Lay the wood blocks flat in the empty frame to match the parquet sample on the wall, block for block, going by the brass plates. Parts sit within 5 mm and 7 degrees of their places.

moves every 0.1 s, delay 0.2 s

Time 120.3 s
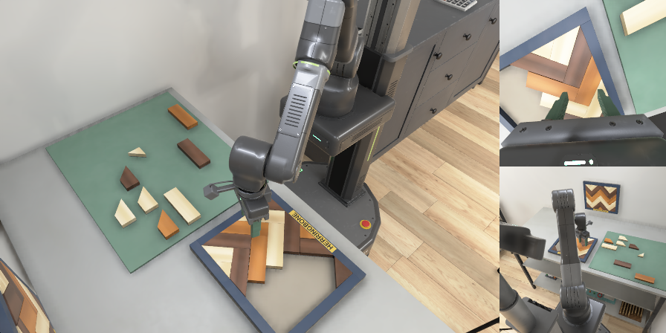C549 R496700379500600500474500596056e538574428

R440499530500536501500
R442499529500536500500
R447501527500536500500
R460503521501535501500
R475505514501532501500
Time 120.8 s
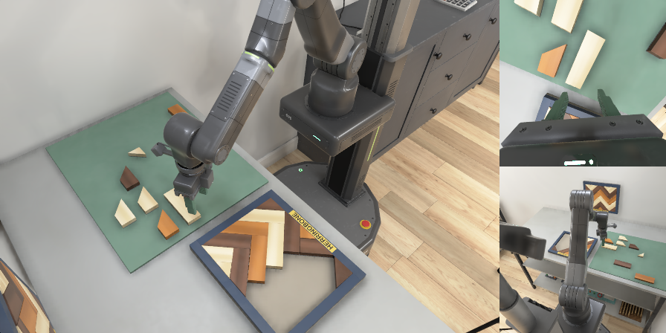C549 R463700396501600499541500591056e519577436

R489507506500524501500
R497507502500515501500
R501505501500508500500
hold
hold
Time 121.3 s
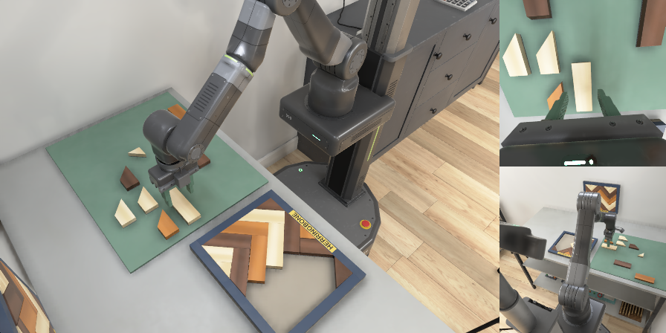C549 R454704401500600500577500564056e511582437

hold
hold
hold
R501499500
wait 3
R501509500
R501518500
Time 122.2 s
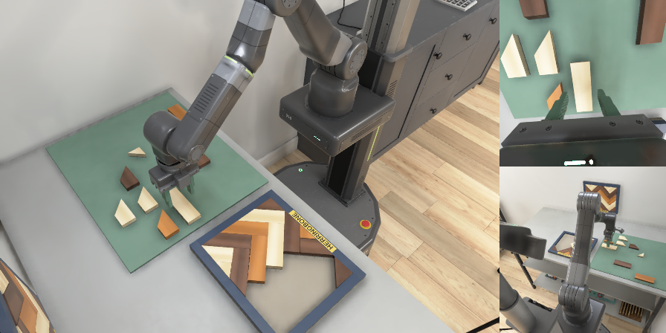C549 R454704400500600500578500563056e511582437

R501518500
R500510501
R501504501
hold
hold
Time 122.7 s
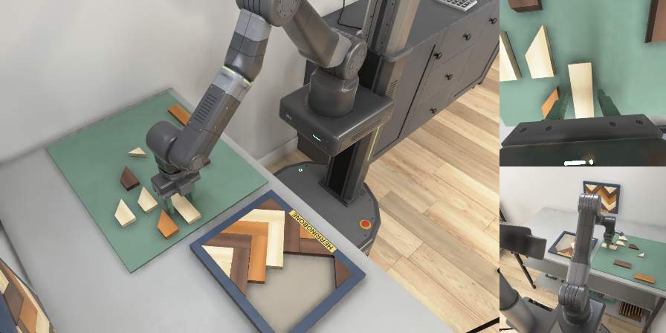C549 R454711400500600500578500563056e509585434

R500499501500499500474
hold
hold
hold
hold
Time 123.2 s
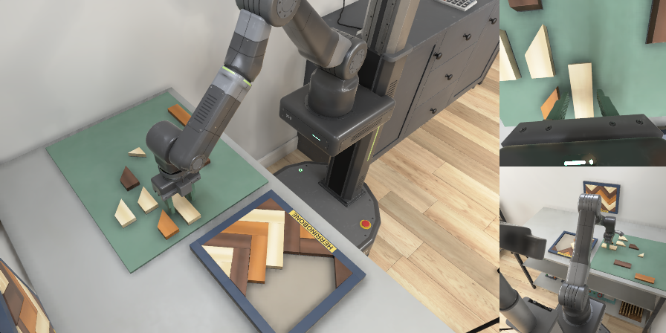C549 R454711400500600500577500564042e509586434

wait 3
R501489500
R502480500
R509476496500498501500
R519479491500496500500
R533482483500492500500
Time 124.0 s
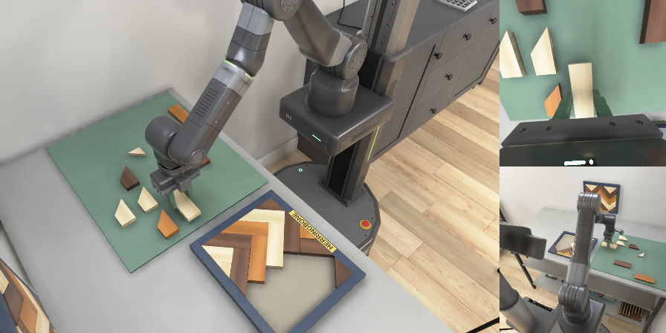C549 R455706400500600500577500564038e510583436

R545487477500489500500
R553493473500487500500
R556497471500487500500
R557499470500486499500
R557499470499486499500
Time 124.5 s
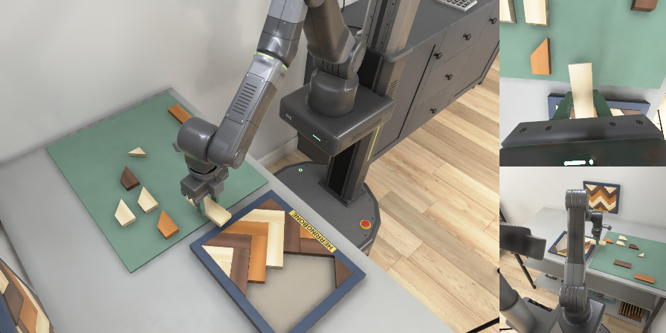C549 R476699388499600500564500577038e524576434

R557500471499486500500
R557499471500486500500
R557499471500487499500
R556499471500487499500
R554500473500486500500
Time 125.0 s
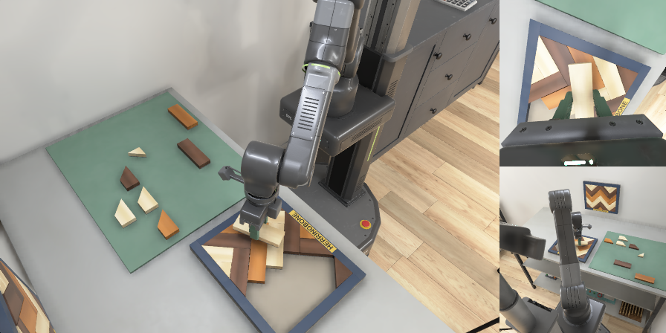C549 R507699371499600500541500591038e541574427

R549501475499486500500
R537503481499487499500
R524506489500488499500
R511509495500491499500
R503510499499494500500
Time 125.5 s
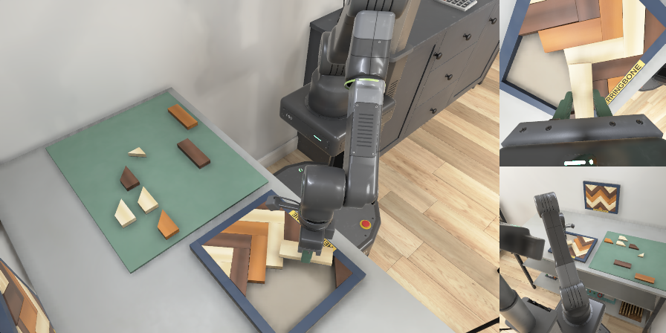C549 R531700358500600500520500598038e556577421

R500508501
R500506502500499500500
R500503501
hold
hold
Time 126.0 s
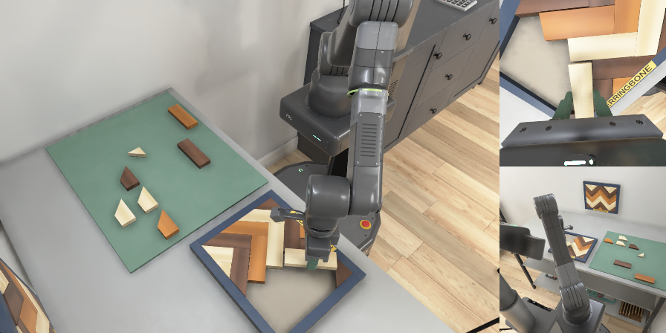C549 R534705357500600500509500600038e557580418

hold
hold
hold
R499499502
hold
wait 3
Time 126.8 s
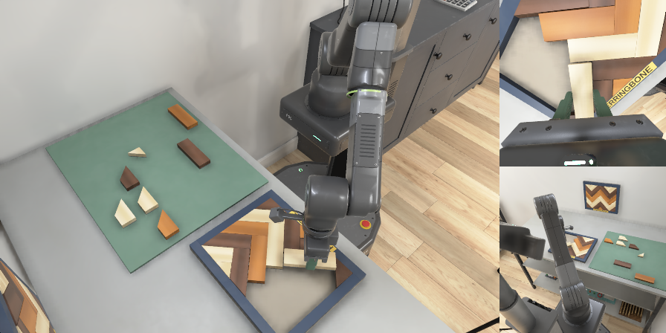C549 R533705357500600500510500600038e557580417

R500501502
R499503502
R499505502
R500506503
R500506505
R500504504
hold
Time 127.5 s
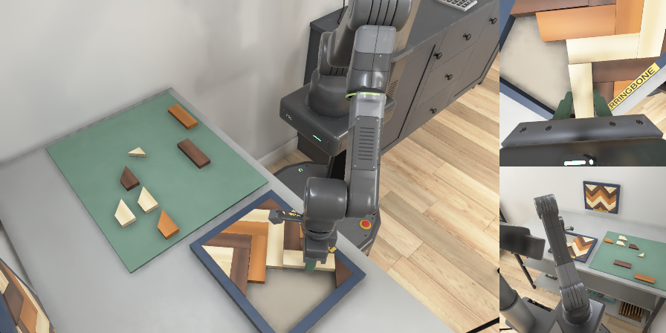C549 R533708357500600500510500600038e556581416

R500500501
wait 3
R500499501500500500510
R500499501500500500506
hold
hold
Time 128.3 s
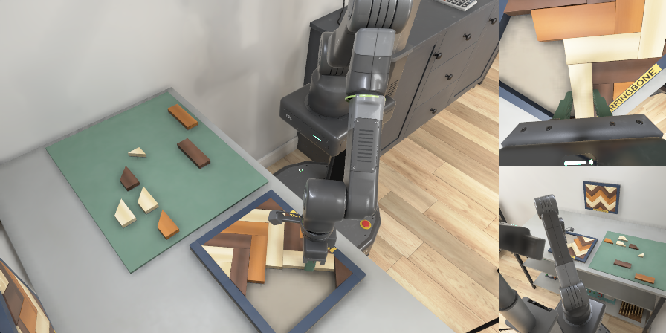C549 R533709358500600500510500600038e556582416

hold
hold
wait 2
R500493501
R500487503500500500511
R495483509500501500500
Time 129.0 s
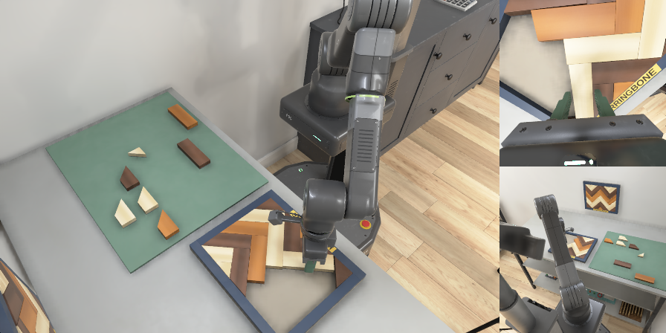C549 R533709358500600500510500600044e556582416

R489483518500503500500
R479485531499505500500
R472489543499507500500
R467494550500508500500
R465497553501508500500
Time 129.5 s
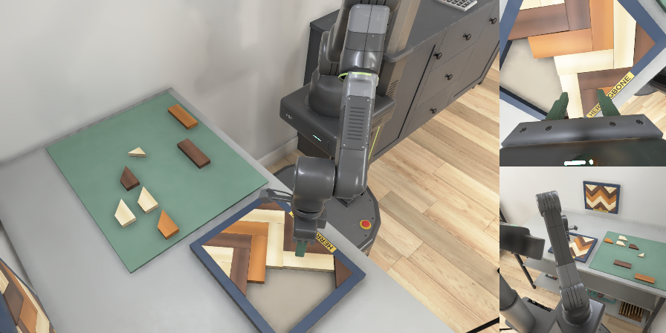C549 R527701368500600499515500599055e554575423

R464499554501508500500
R464499554500508500500
R465499554500508501500
R464499554500508501500
R464500553501508500500
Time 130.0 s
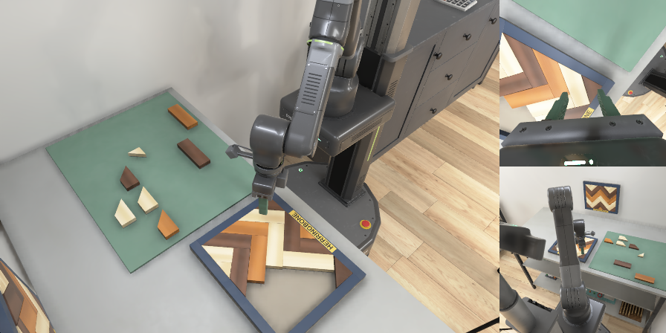C549 R508700396501600499530500595055e543567437

R464500553501509500500
R465500554500509501500
R464499554500508501500
R464499553501508500500
R464500553501508500500
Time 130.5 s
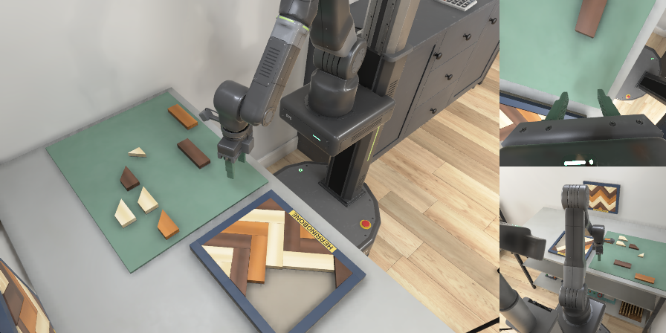C549 R489700425500600499545501589055e532563450

R464500553501508501500
R464499554500508501500
R464499554500508501500
R464500553501509500500
R464500553501509500500
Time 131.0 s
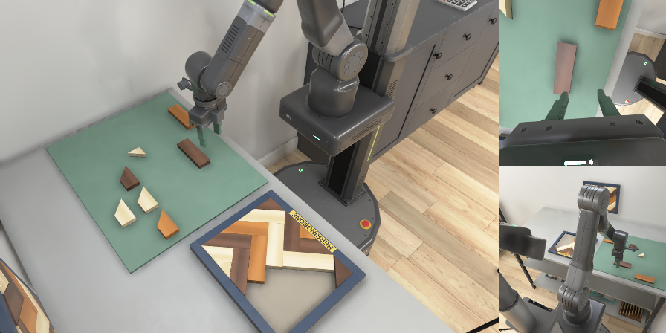C549 R469700455500600499558501581055e519563464

R463500552501508501500
R465500550501508501500
R469500546501508500500
R476503535501508500500
R484505523500507501500
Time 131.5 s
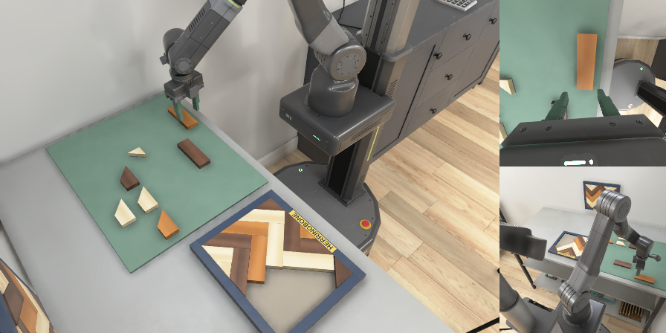C549 R450700483500600499570500571055e506567478

R493507510500505501500
R499507503501503500500
R501505499501502500500
R501501499
hold
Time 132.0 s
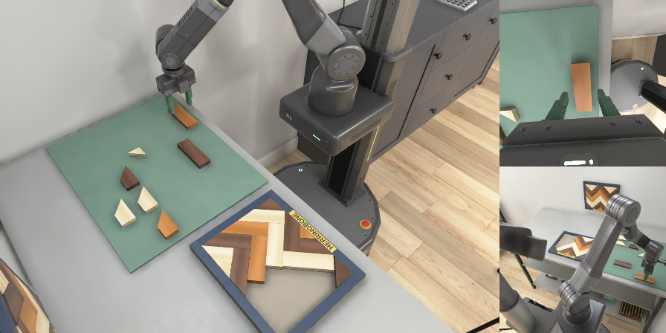C549 R444704491501600500577500564055e500571484

hold
hold
hold
R502499499
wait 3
R502510499
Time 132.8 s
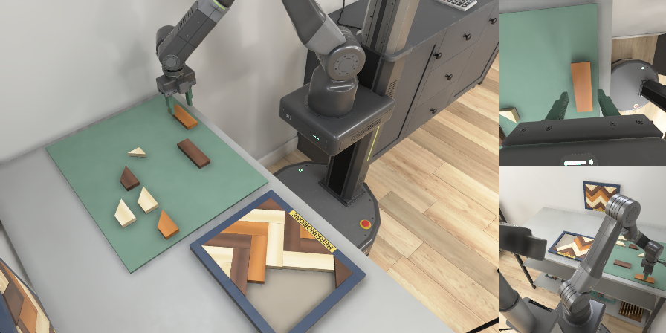C549 R445704491500600500577500563055e499571483

R502519499
R501517500
R501509500500500500474
R501504500
hold
hold
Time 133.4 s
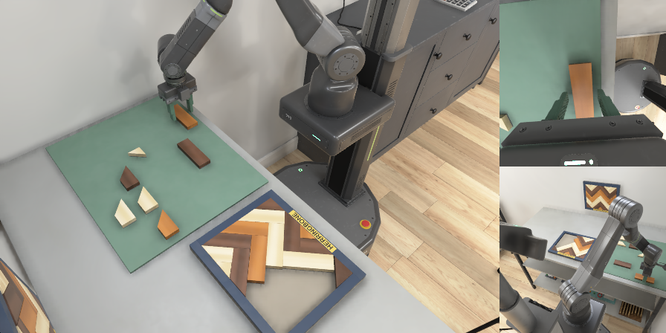C549 R445711491500600500577500563055e495575482

hold
hold
R502497500
R502489500
R502480498
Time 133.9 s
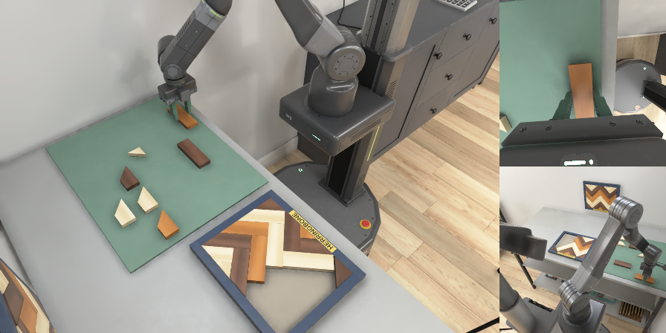C549 R445711491500600500577500563038e495575482

R506477491500499501500
R511479482500497500500
R519483468500495500500
R526487455500493500500
R531492447500492500500
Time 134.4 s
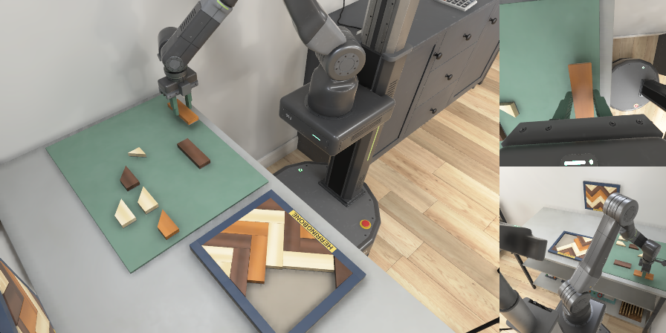C549 R447702487500600500576500565038e502569481

R532497445499492500500
R533499444499492500500
R533499443500492500500
R533500443500492500500
R533500443499492499500
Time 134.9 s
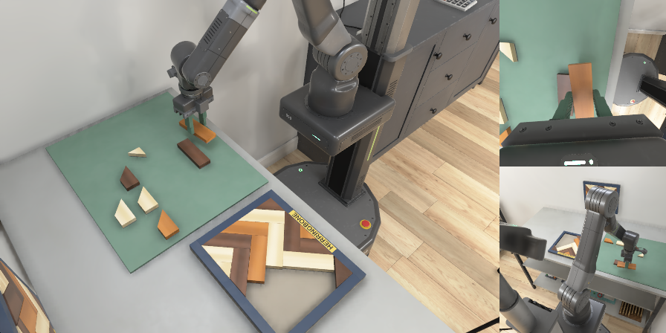C549 R462699459500600500566500575038e515564468

R532499443499491499500
R532499443499491500500
R533500443499492500500
R533500443499492500500
R532500443500492500500
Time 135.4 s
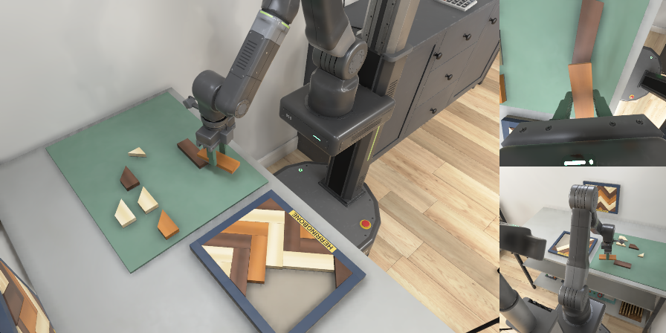C549 R479699428500600500553500585038e526564453

R532499443500492499500
R532499443499491499500
R531500444499491500500
R532500444499492500500
R532499443499492500500
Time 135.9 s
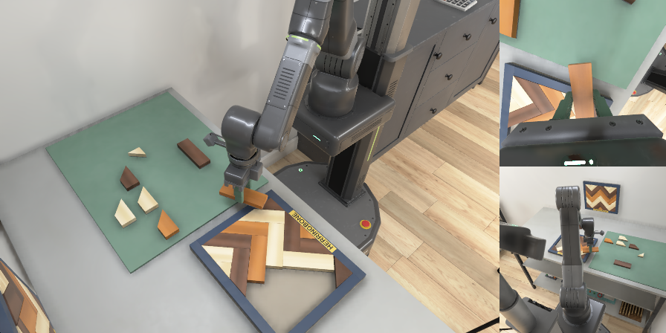C549 R497699397500600501540499592038e537568438

R532499443499492500500
R531499444499492499500
R530500448500492499500
R527501452500492500500
R521503464499492500500
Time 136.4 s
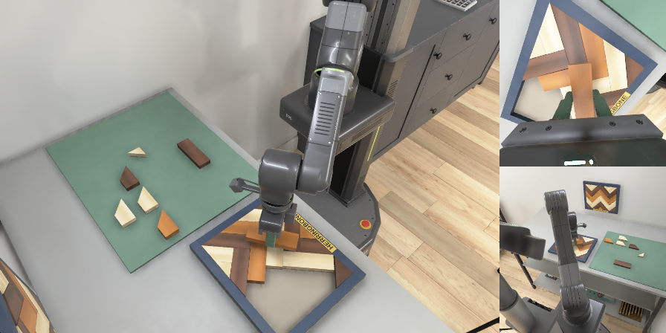C549 R514699365500600500525500597038e546576423

R514505477499492500500
R506508490499494500500
R502510498499497500500
R500509501
R499506502
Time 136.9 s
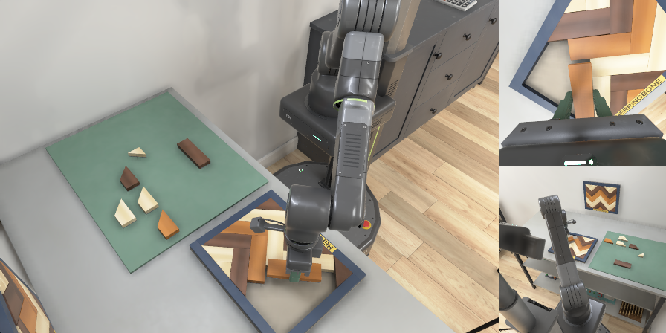C549 R523701348500600500512500599038e552584414

R499503501
hold
hold
hold
hold
